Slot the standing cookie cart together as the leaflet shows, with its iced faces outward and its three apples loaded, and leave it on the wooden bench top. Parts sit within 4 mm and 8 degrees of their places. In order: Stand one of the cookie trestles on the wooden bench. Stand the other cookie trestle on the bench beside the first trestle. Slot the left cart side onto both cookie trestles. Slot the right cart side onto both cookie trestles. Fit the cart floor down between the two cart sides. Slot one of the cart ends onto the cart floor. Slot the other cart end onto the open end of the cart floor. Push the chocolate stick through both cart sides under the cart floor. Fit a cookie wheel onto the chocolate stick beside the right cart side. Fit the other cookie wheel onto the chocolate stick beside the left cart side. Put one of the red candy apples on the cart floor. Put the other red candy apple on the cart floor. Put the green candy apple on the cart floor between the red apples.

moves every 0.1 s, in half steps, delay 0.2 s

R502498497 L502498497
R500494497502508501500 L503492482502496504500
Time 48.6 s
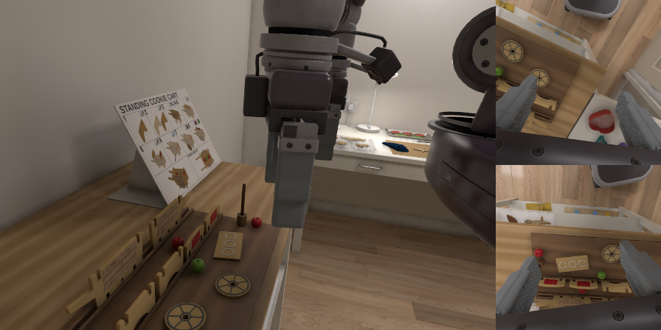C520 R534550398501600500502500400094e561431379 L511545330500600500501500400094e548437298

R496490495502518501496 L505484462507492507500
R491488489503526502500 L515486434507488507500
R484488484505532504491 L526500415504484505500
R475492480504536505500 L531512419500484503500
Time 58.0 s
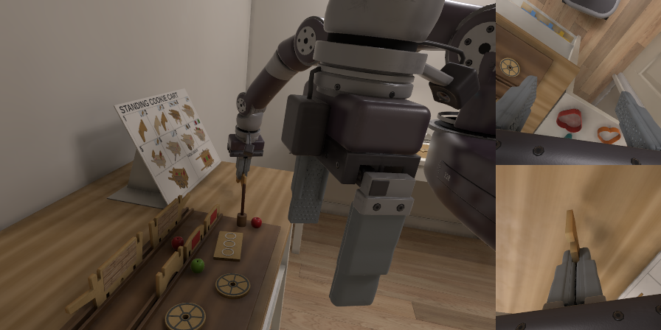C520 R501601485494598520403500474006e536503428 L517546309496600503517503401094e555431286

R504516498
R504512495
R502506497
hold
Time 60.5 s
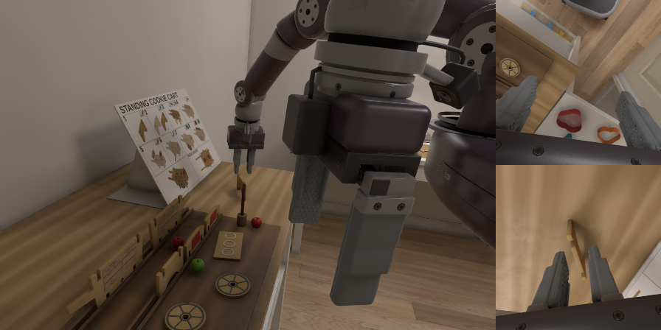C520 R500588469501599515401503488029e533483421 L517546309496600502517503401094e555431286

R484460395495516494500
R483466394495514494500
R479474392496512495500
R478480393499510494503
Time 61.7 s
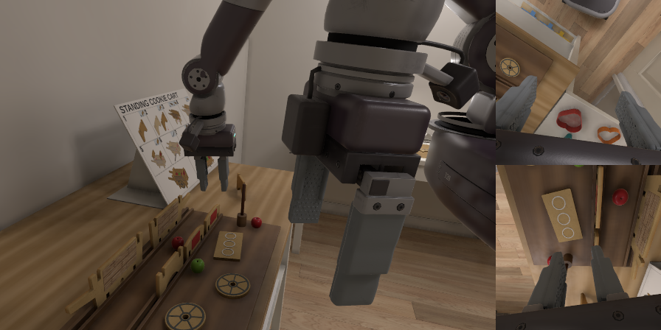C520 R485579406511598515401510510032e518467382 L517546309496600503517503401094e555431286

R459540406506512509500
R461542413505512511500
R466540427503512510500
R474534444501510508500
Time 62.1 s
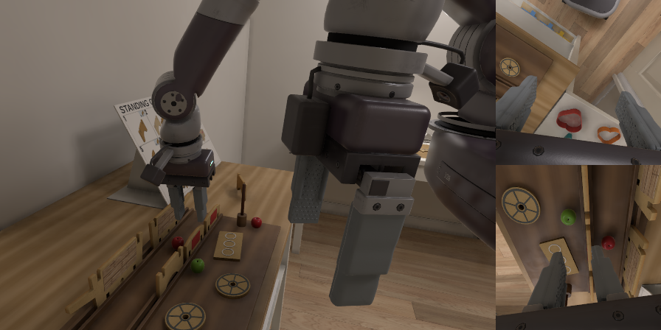C520 R475588384508598520402504519032e512475369 L517546308496600503517503401094e555431286

R485520470501506506500
hold
hold
R503498500499500502500
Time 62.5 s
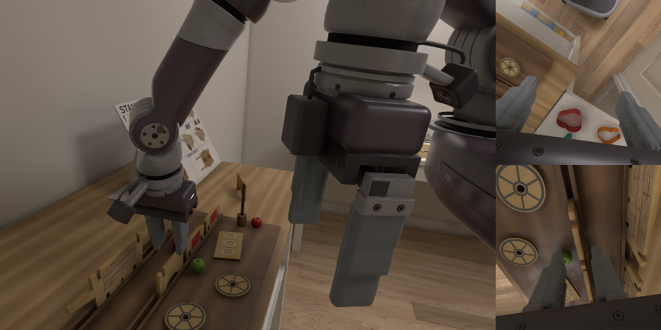C520 R471593377505598521403500524032e510481364 L517546308496600503517503401094e555431286

hold
hold
R502518501500500500496
R503536502501500498500
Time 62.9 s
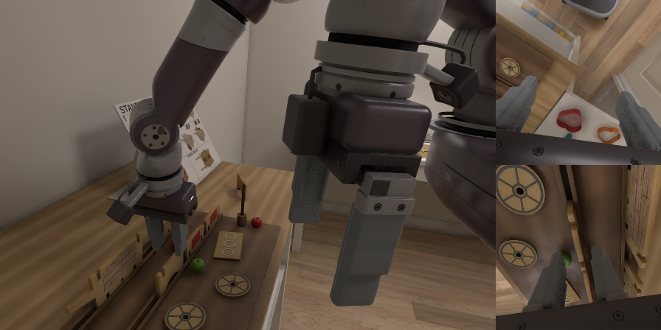C520 R471593377505598520403500524032e510481365 L517546309496600503517503401094e555431286

R503538502
R503530502500500500496
R503524500
R503522500500500500496
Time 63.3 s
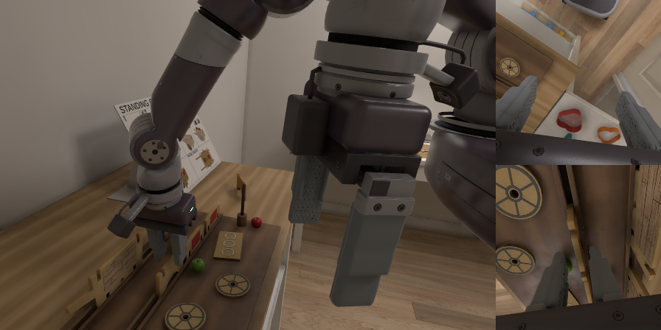C520 R471600378506598521403501524024e508487365 L517546308496600503517503401094e555431286

R503514500
R503504500500500500496
hold
R501496498500500503496
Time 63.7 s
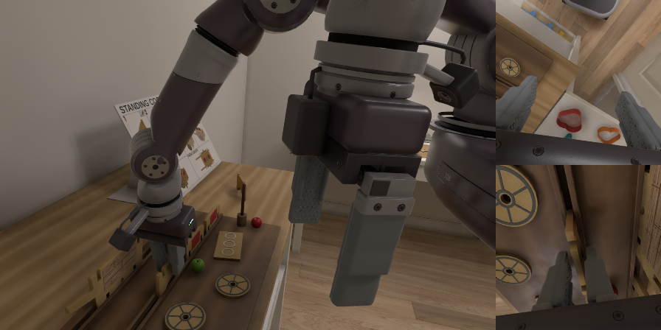C520 R472604378506598521403501524016e508490365 L517546308496600503517503401094e555431286

hold
R501498498500498500497
hold
R503498500500500500497
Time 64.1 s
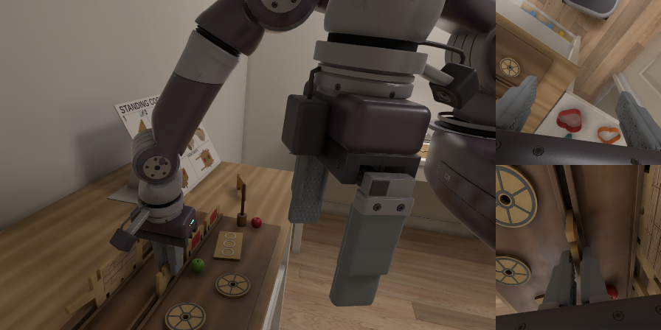C520 R472604378505598521403500524008e508490365 L517546308496600503517503401094e555431286

R503498500
hold
hold
R498472503500498500500
R493446510500496500506
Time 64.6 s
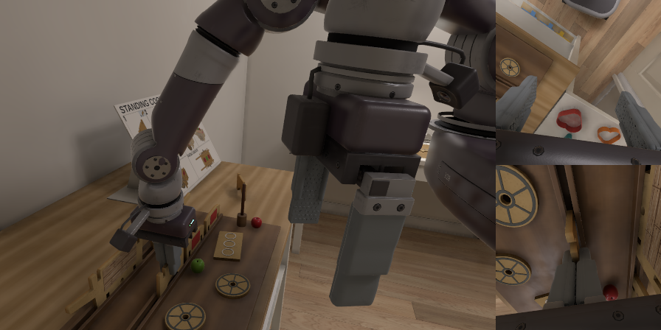C520 R472604378506598521403500524006e508490365 L517546308496600503517503401094e555431286

R489428529500492500500
R489424553500486500500
R498434578500486500500
R513448595501486498500
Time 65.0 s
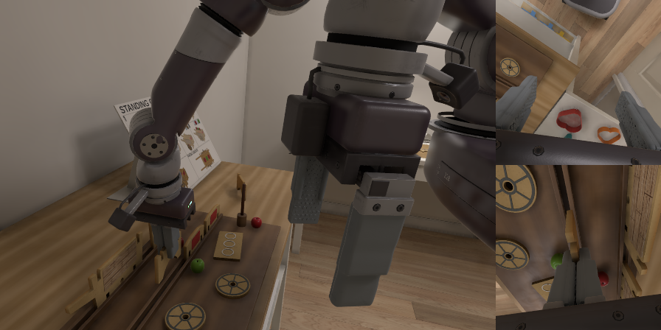C520 R469590384504598520402500518006e510480369 L517546308496600503517503401094e555431286

R524464601501488498500
R530472603503490500500
R533480602502490501500
R536484604502490501500
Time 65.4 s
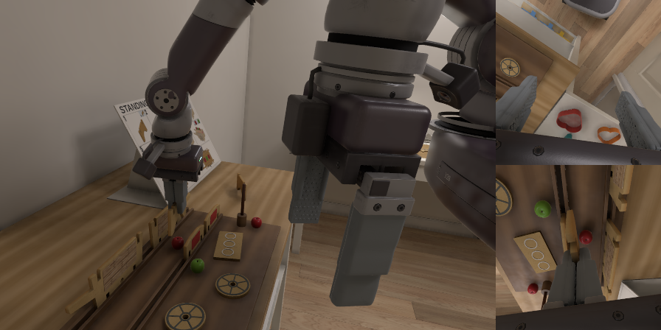C520 R473582405502598521400500509006e515472381 L517546309496600503517503401094e555431286

R539490604503492500500
R543494602501492498500
R544498600501492498500
R544500600503492500500
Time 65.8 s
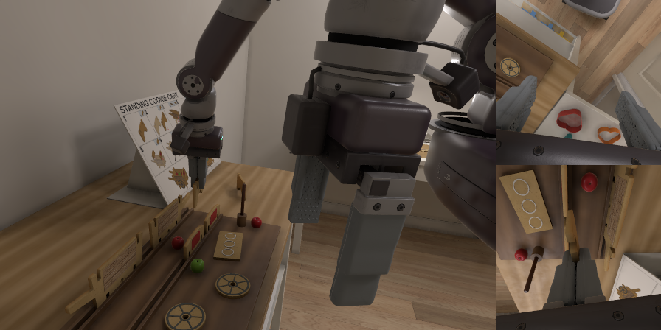C520 R481580428501598520400500501006e521471395 L517546309496600503517503401094e555431286

R545502599502492501500
R548504598502492501500
R552510596503492500500
R552512596503490500500
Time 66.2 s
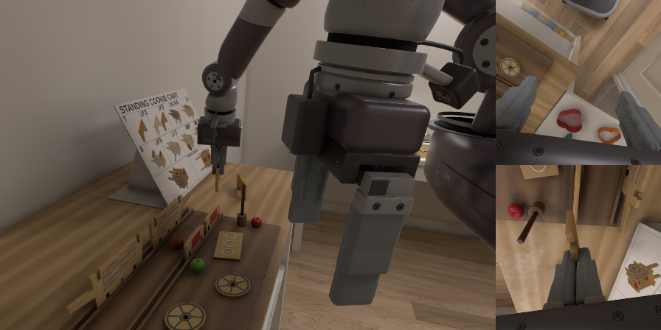C520 R489581447499598520400500496006e527473408 L517546309496600503517503401094e555431286

R553516595500490500500
R554520593500492500500
R559526589503490500500
R561532583503490500500
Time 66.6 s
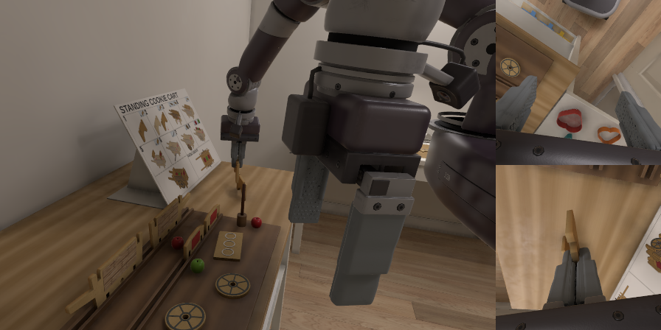C520 R501585470498598520401500488006e534479420 L517546309496600503517503401094e555431286

R564540576502488501500
R565550564502486501500
R558552542503488500500
R545546520503490500500
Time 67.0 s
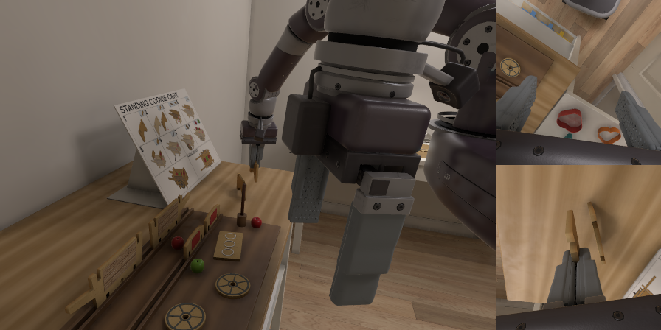C520 R515594487496598519402500479006e543491430 L517546309496600503517503401094e555431286

R526528504
R510508497500498500500
hold
hold
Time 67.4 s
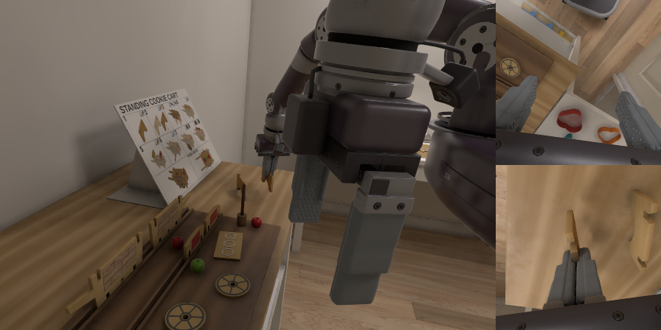C520 R521600490495598520403500474006e546496433 L517546309496600503517503401094e555431286

R500510497
R500522497502502501500
R500522497
R500516497
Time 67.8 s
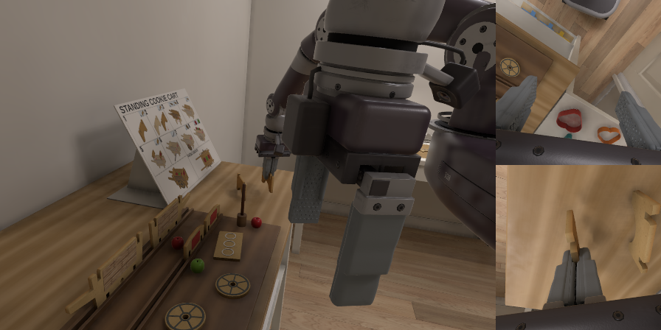C520 R520602489495598520403500474006e546498433 L517546309496600503517503401094e555431286

R501512496
R502508497502500501500
hold
hold
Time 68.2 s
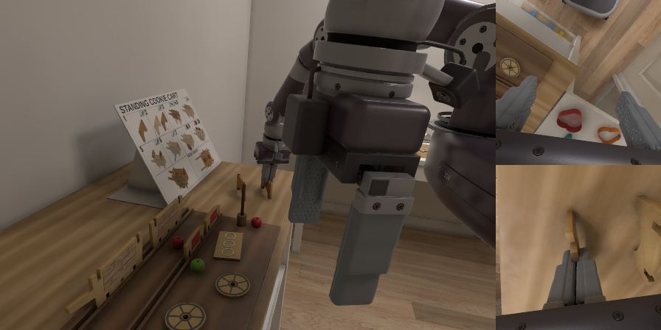C520 R520606489495598521403500475006e546501433 L517546309496600503517503401094e555431286

hold
R501504498500500500520
hold
hold
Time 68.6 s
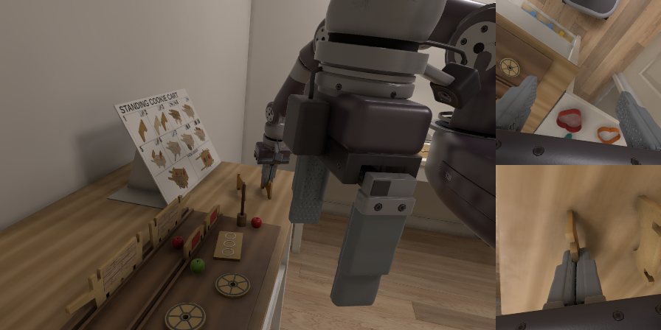C520 R520606489494598521403500475023e546501433 L517546309496600503517503401094e555431286

R502496497
hold
hold
hold
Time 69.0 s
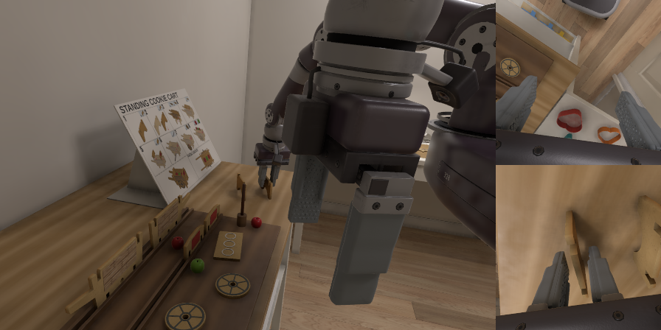C520 R520607489494598521403500475026e546501433 L517546309496600503517503401094e555431286

hold
hold
hold
hold
R501472496
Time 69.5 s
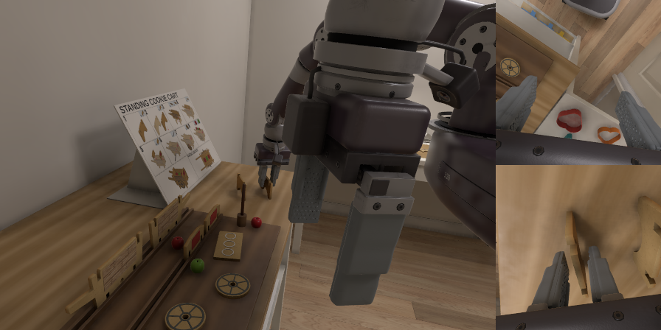C520 R520607489494598521403500475026e546501433 L517546309496600503517503401094e555431286

R500448490498502499500
R488438469493508500500
R474444440487516501500
R463452422486518499500
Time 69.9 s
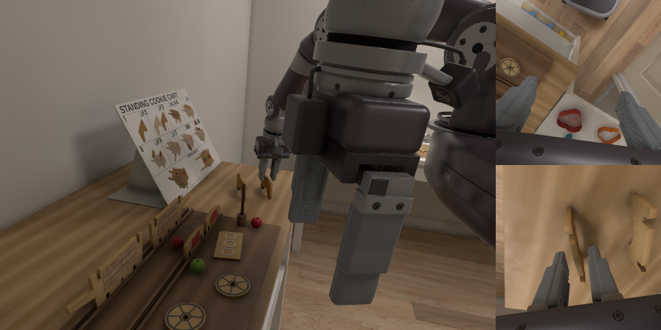C520 R518597485495598518402499479026e545493431 L517546309496600503517503401094e555431286

R454460413484518498503
R448466408484516496500
R445472409486514495500
R442476409488514496500
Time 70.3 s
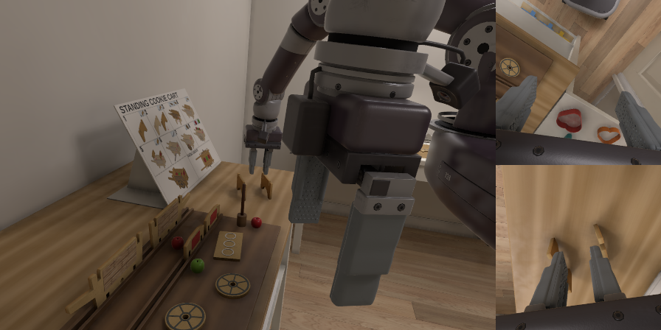C520 R509590469498600509400499490029e538482424 L517546309496600503517503401094e555431286

R441478411490512497500
R438482411492510497500
R434488413492510497503
R431492418494512498500
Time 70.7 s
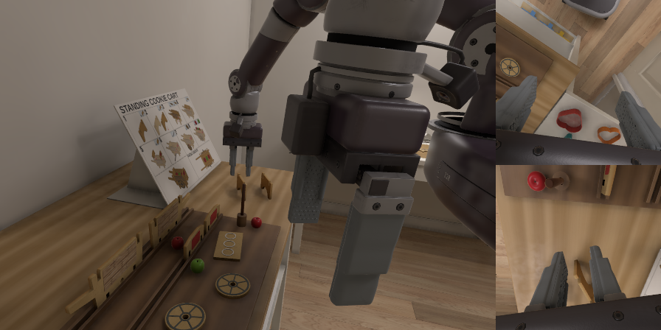C520 R495585448502600503400502500030e530478415 L517546309496600503517503401094e555431286

R428494419496512499500
R426498422497512500500
R423502422499512502500
R422508427499516504500
